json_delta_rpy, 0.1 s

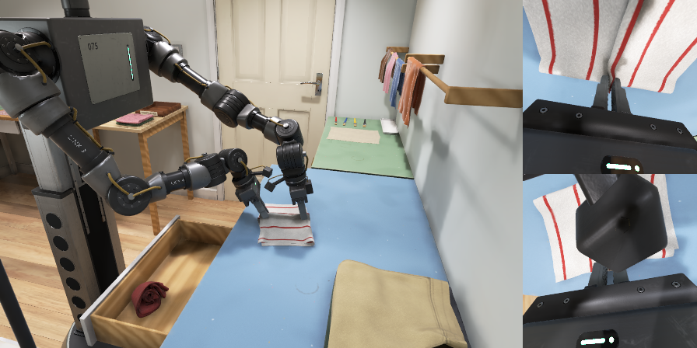R 556 72 839, 47 12 -88, 25 -97 0, 11. L 678 103 836, 24 6 -97, -24 97 0, 8. Base. Camera 795 -821 1410, -25 87 -42, 96 27 0

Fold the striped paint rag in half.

{"right": {"position": {"x": -0.2, "y": 0.0, "z": 9.1}, "grip": 0.05}, "left": {"position": {"x": 0.2, "y": 0.1, "z": 9.0}, "grip": 0.04}}
